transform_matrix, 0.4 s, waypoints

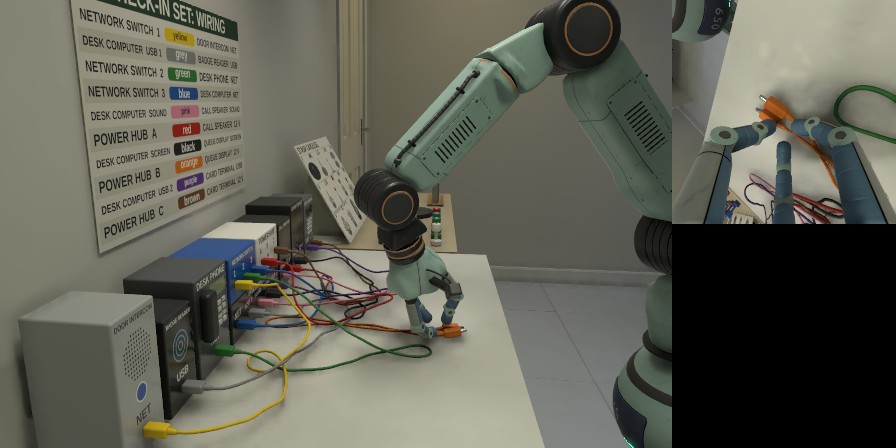R 355 47 23, -29 -38 -88, 93 11 -35, 21, tips 0 -19 146, 16 9 146, -17 9 146. Base. Camera 354 903 381, 18 -96 -22, -98 -19 -1
matrix: -0.232 0.929 -0.288 0.355 0.919 0.112 -0.378 0.047 -0.319 -0.352 -0.880 0.023; gripper: 0.021; thumb: 0.000 -0.019 0.146; index: 0.016 0.009 0.146; middle: -0.017 0.009 0.146
base: 0.000 0.000 0.000

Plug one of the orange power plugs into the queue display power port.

matrix: -0.236 0.930 -0.281 0.357 0.891 0.092 -0.444 0.053 -0.387 -0.356 -0.851 0.020; gripper: 0.012; thumb: 0.000 -0.013 0.146; index: 0.012 0.007 0.146; middle: -0.012 0.007 0.146
